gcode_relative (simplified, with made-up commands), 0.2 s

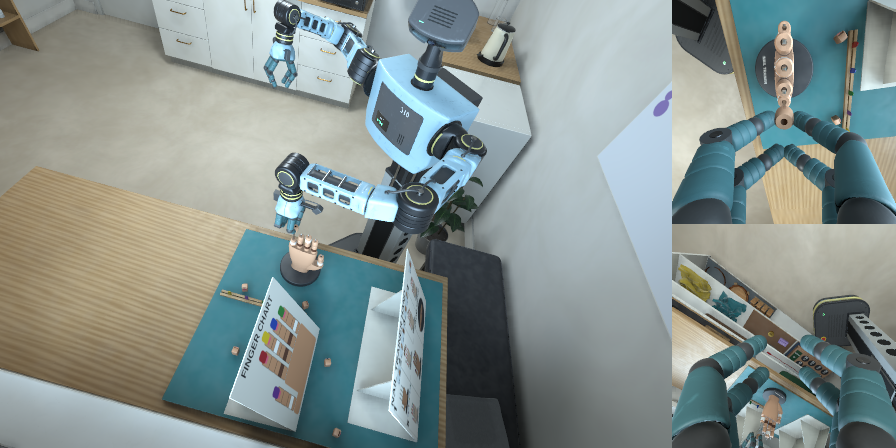R 283 -443 347, 17 13 -98, -98 15 -15, 31, tips 19 -24 131, 19 24 131, -19 23 131, -19 -24 131. L 514 77 235, -1 1 -100, 80 60 0, 13, tips 19 15 131, 19 -15 131, -19 -6 128, -19 7 128. Base. Camera 831 595 1051, -43 -44 -79, -83 54 15

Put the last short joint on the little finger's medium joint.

T1 G91 G1 X0.0 Y0.0 Z0.0 A0.0 B0.0 C0.0 S31.7
T2 G91 G1 X0.1 Y0.1 Z-0.5 A0.0 B0.0 C0.0 S0.0
